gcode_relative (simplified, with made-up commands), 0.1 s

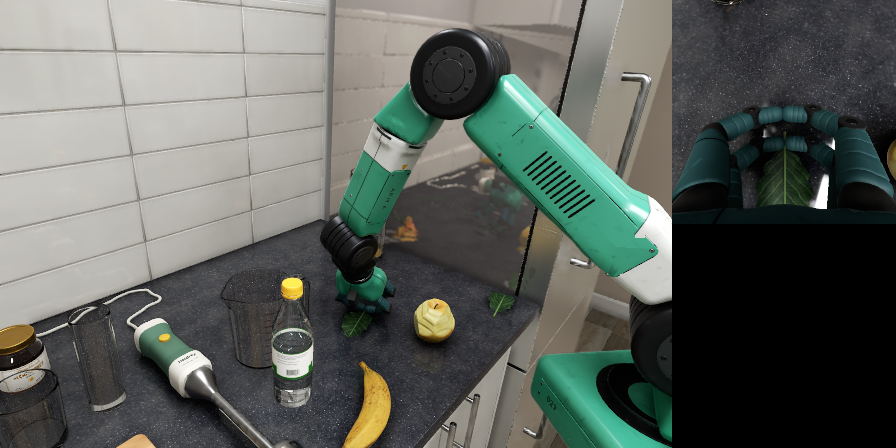R 336 -407 11, -28 -52 -81, -88 48 0, 0, tips 18 -7 130, 18 5 130, -18 8 130, -18 -7 130. Camera 509 338 507, -12 -91 -39, -99 12 3

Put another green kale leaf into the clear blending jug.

G91 G1 X1.5 Y-2.3 Z6.2 A-0.5 B0.5 C0.2 S0.0
M100 (index) 0.0 1.0 0.7
